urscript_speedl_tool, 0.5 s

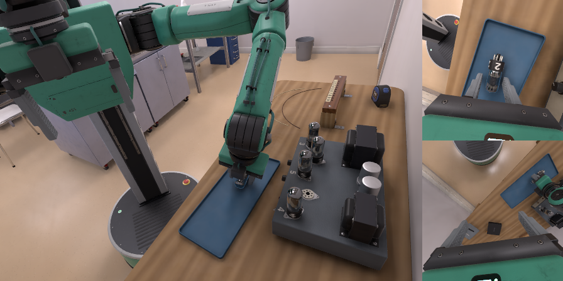R -217 153 305, 0 100 0, 92 0 40, 110. L 0 475 441, -10 94 31, 88 23 -41, 44. Camera 506, -11 60 79, 98 18 0

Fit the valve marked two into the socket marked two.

speedl(in_tool([0.000, 0.000, 0.000, 0.00, 0.00, 0.00]), a=5) # right
rq_move(0) # right
speedl(in_tool([0.009, -0.006, -0.017, -0.22, 0.95, -0.14]), a=5) # left
rq_move(153) # left
